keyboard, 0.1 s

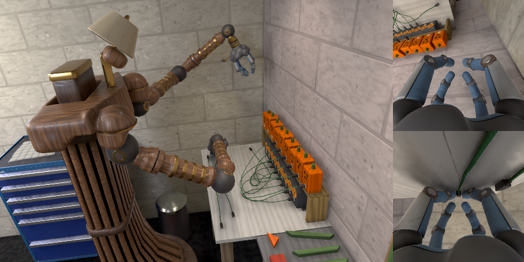R 52 959 1624, 4 64 76, -65 -56 51, 27, tips 0 -22 178, 24 1 179, 0 24 179, -25 0 179. L 289 487 1762, 42 90 -8, -50 31 81, 34, tips 0 27 179, 27 0 178, 0 -27 179, -27 0 179. Base. Camera 986, -5 44 89, 99 10 0

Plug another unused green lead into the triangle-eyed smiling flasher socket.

R> f1 x13 thumb 0 2 -4 index -8 1 -6 middle 0 -9 -6 ring 8 0 -6 L> x1
